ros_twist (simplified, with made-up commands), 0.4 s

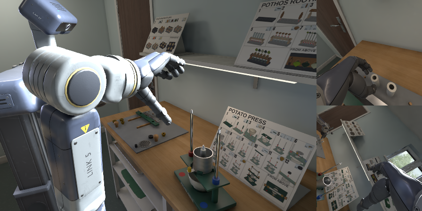R 321 -359 539, 67 23 -71, 36 73 58, 96, tips 15 -12 123, 21 106 124, 4 106 125, -13 107 122, -28 104 102. L 545 666 90, 37 -16 -91, -40 -92 0, 37, tips 15 -21 124, 24 -73 125, 7 -73 125, -10 -41 67, -21 -39 60. Base. Camera 192 -739 675, 25 90 -37, 96 -28 -6

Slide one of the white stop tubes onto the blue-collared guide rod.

right_twist: {linear: {x: 0.001, y: 0.000, z: 0.000}, angular: {x: 0.00, y: 0.00, z: 0.00}}
right_gripper: {position: 0.096}
right_thumb: {thumb_x: 0.000, thumb_y: 0.000, thumb_z: 0.000}
right_index: {index_x: 0.000, index_y: 0.000, index_z: 0.000}
right_middle: {middle_x: 0.000, middle_y: 0.000, middle_z: 0.000}
right_ring: {ring_x: 0.000, ring_y: 0.000, ring_z: 0.000}
right_little: {little_x: 0.000, little_y: 0.000, little_z: 0.000}
left_twist: {linear: {x: 0.021, y: -0.012, z: -0.051}, angular: {x: 0.00, y: 0.00, z: 0.00}}
left_gripper: {position: 0.037}
left_thumb: {thumb_x: 0.000, thumb_y: 0.000, thumb_z: 0.000}
left_index: {index_x: 0.000, index_y: 0.000, index_z: 0.000}
left_middle: {middle_x: 0.000, middle_y: 0.000, middle_z: 0.000}
left_ring: {ring_x: 0.000, ring_y: 0.000, ring_z: 0.000}
left_little: {little_x: 0.000, little_y: 0.000, little_z: 0.000}
cmd_vel: {linear: {x: 0.000, y: 0.000}, angular: {z: 0.000}}
